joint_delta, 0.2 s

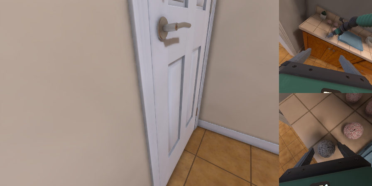R joints -25 66 -18 65 39 29 146, 697 2 928, 38 18 -91, 42 -91 0, 90. L joints 38 -2 0 146 74 46 59, 409 236 1141, 61 -41 -68, -46 -88 12, 110. Torso joints 739. Base. Camera -2871 -649 929, 88 8 -46, 3 -99 -12

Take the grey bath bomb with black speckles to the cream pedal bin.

R503521501477502498503500
